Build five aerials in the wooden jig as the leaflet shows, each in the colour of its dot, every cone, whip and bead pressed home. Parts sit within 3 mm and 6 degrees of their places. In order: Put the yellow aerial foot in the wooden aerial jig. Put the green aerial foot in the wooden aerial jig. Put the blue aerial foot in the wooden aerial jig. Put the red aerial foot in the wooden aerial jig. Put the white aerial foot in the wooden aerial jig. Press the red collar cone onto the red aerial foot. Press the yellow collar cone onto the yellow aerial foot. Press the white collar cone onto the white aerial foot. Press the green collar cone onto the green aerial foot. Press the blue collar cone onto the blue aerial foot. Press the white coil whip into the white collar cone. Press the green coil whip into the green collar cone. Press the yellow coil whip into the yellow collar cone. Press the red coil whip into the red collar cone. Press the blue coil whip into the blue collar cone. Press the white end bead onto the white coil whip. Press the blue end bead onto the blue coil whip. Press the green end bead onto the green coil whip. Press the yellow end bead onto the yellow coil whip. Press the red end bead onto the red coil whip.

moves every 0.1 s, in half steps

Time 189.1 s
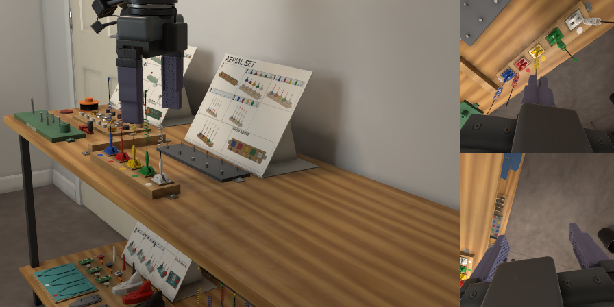C517 R475546446500600500461500408094e390501477 L440565604500600500476500403004e442456672

hold
L500500500
L500504500
L499506502
L500506500
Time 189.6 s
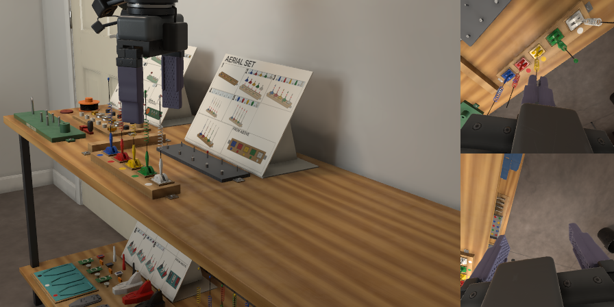C517 R475546446500600500461500408094e390501477 L441565604500600500476500403004e442456672

L500504500
L500502500
hold
hold
L500508500
L500516500
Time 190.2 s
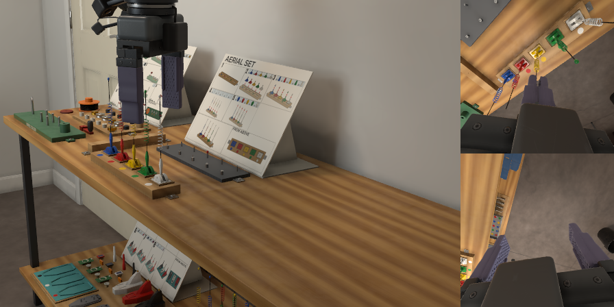C517 R475546446500600500461500408094e390501477 L441566604500600500476500403004e442456672

hold
hold
L498502499
L498496499
L500494500
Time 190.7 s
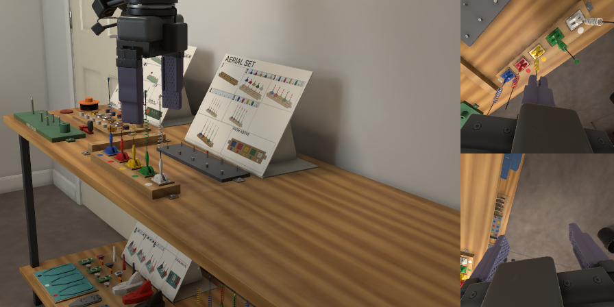C517 R475546446500600500461500408094e390501477 L440566604500600500476500403004e442456672

hold
hold
hold
L500504500
L500508500
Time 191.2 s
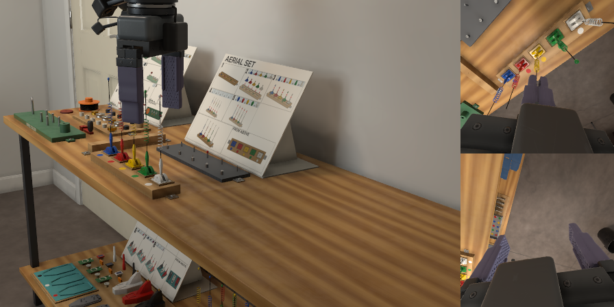C517 R475546446500600500461500408094e390501477 L441566604500600500476500403004e442456672

hold
hold
hold
L500502500500500500513
hold
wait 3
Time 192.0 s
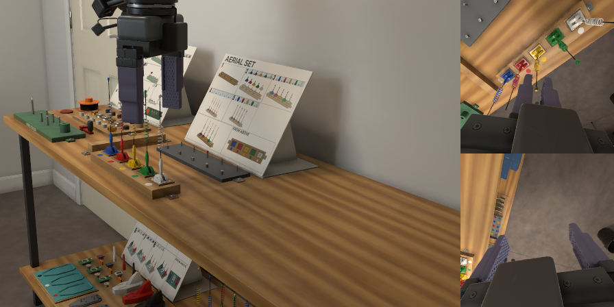C517 R475546446500600500461500408094e390501477 L441566604500600500476500403017e441456672

hold
L500498500
L506484505
L518474513
L539496528
L557528541
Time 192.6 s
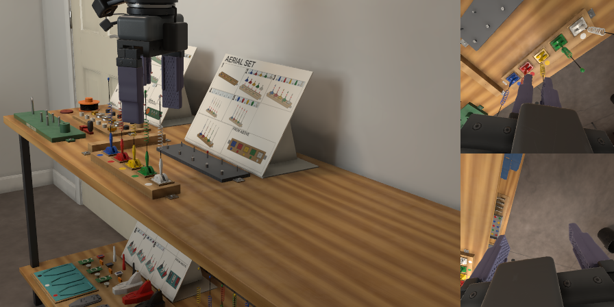C517 R475546446500600500461500408094e390501477 L447565609500600500476500403017e443452673

L565548547
L566558548
L565564547e507520488
L565568547e509526484
L563568546
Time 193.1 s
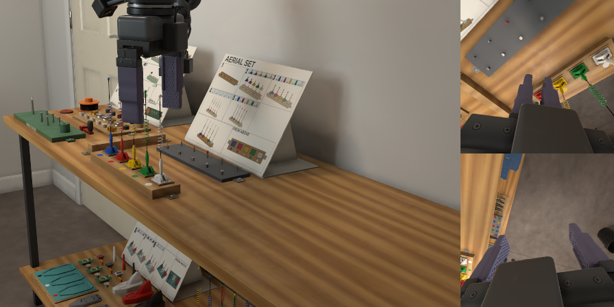C517 R475546446500600500461500408094e390501477 L463580621500600500476500403017e444456671

L560570544
L558570542
L557572541
L557574541
L552576540
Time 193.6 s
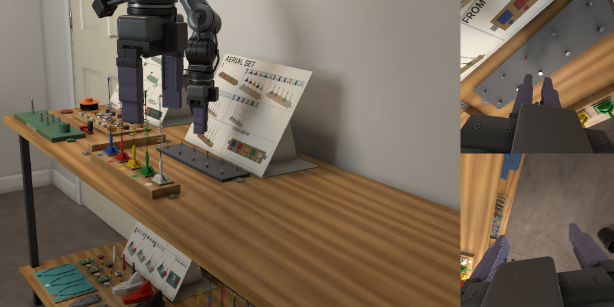C517 R475546446500600500461500408094e390501477 L481603634500600499476499403017e446470661

L541570532
L529560521
L515548511
L504536505
L499520502
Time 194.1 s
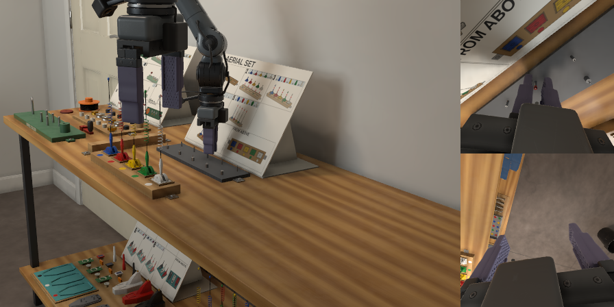C517 R475546446500600500461500408094e390501477 L486617637500600500476500403017e448482647

hold
L502500501
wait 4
L500500500500500500483
hold
hold
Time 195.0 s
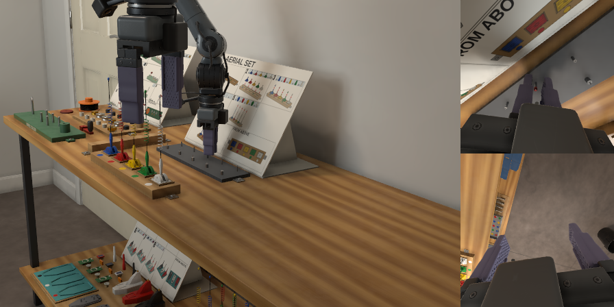C517 R475546446500600500461500408094e390501477 L486617637500600500476500403017e448483646

hold
hold
hold
L498496499
L492474497
